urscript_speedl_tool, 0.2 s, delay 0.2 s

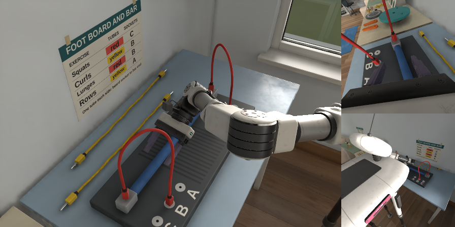R -40 737 613, -53 52 -66, -78 -1 62, 70. Base. Camera 855, 0 68 73, 100 0 0

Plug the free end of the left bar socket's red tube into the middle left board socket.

speedl(in_tool([0.118, 0.002, -0.104, 0.00, 0.00, 0.00]), a=5)
rq_move(93)
set_base([0.000, 0.000, 0.00])
